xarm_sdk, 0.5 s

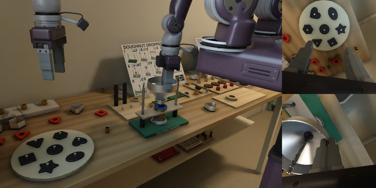R 278 113 199, 0 0 -100, -83 56 0, 4. L 406 480 296, 0 1 -100, -64 77 0, 61. Base. Camera -169 740 480, 63 -68 -38, -72 -69 3
right.set_servo_cartesian([278.4, 113.5, 198.7, -179.8, 0.0, -124.0])
right.set_gripper_position(35)
left.set_servo_cartesian([405.8, 480.1, 296.1, 179.9, 0.4, -140.4])
left.set_gripper_position(550)
base.move(0.0, 0.0, 0.0)

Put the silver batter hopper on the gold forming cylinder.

right.set_servo_cartesian([277.5, 112.9, 189.9, -179.6, 0.1, -124.0])
right.set_gripper_position(2)
left.set_servo_cartesian([405.6, 479.9, 296.2, 179.9, 0.4, -140.4])
